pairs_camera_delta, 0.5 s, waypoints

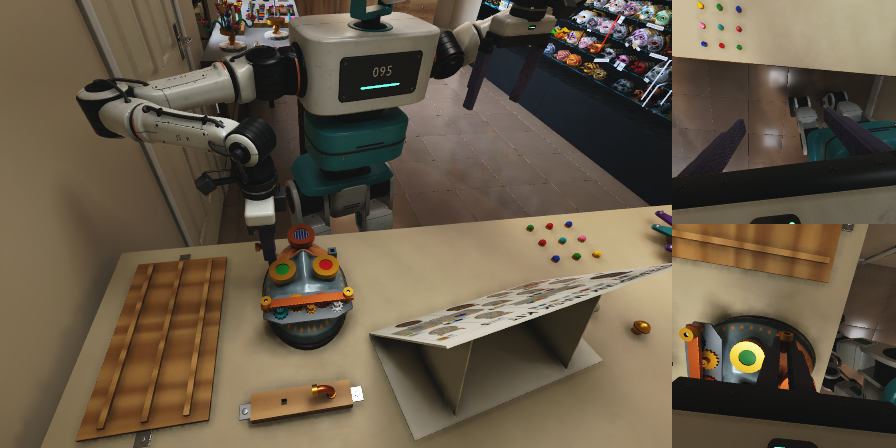R -141 57 669, -4 71 70, -16 -70 70, 12. L 366 -290 734, -4 71 70, -93 24 -29, 128. Base. Camera 610, 4 -71 -70

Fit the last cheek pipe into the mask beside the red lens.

R: position x=+0 y=+0 z=+0 grip=+15 | base forward=+0 left=+0 turn_left=+0.0
